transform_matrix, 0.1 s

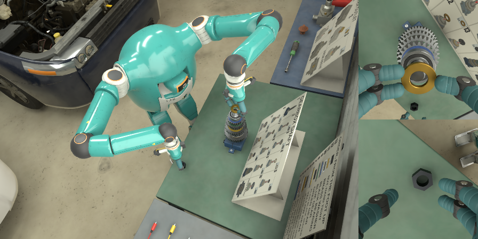R 426 -187 866, 0 1 -100, -94 33 0, 48, tips 0 -33 146, 12 32 147, -12 32 147. L 472 92 1041, -1 0 -100, 99 -17 -1, 32, tips 0 26 130, 12 -22 131, -12 -23 131. Base. Camera 984 -316 1907, -57 19 -80, 54 82 -19
right matrix: -0.332 -0.943 -0.002 0.426 -0.943 0.332 0.006 -0.187 -0.005 0.004 -1.000 0.866; gripper: 0.048; thumb: 0.000 -0.033 0.146; index: 0.012 0.032 0.147; middle: -0.012 0.032 0.147
left matrix: 0.168 0.986 -0.008 0.472 0.986 -0.168 0.003 0.092 0.001 -0.009 -1.000 1.041; gripper: 0.032; thumb: 0.000 0.026 0.130; index: 0.012 -0.022 0.131; middle: -0.012 -0.023 0.131
base: 0.000 0.000 0.000

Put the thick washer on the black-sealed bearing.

right matrix: -0.307 -0.952 -0.002 0.426 -0.952 0.307 0.006 -0.187 -0.005 0.004 -1.000 0.860; index: 0.012 0.031 0.146; middle: -0.012 0.031 0.146
left matrix: 0.168 0.986 0.001 0.471 0.986 -0.168 0.002 0.091 0.002 0.001 -1.000 1.040; gripper: 0.017; thumb: 0.000 0.020 0.127; index: 0.012 -0.018 0.129; middle: -0.012 -0.018 0.129
